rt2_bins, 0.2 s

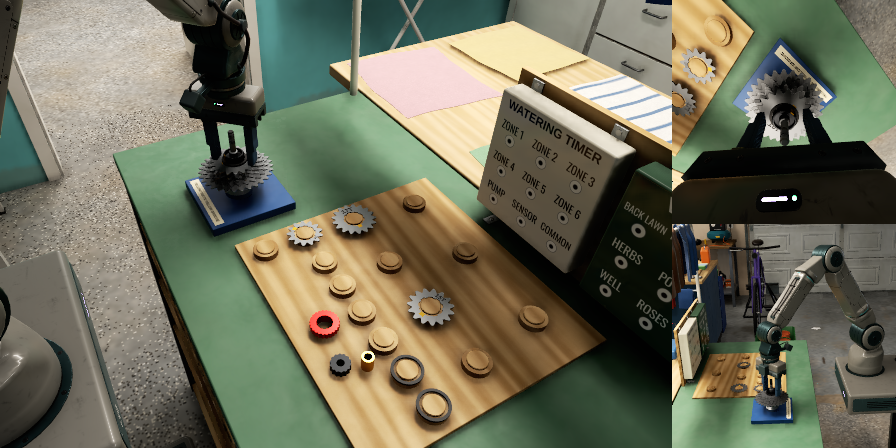R 460 243 959, 1 1 -100, -71 71 0, 53. Base. Camera 230 -464 1461, 39 63 -67, 86 -51 1

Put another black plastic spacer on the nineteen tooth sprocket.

0 128 128 128 128 128 128 120 128 128 128
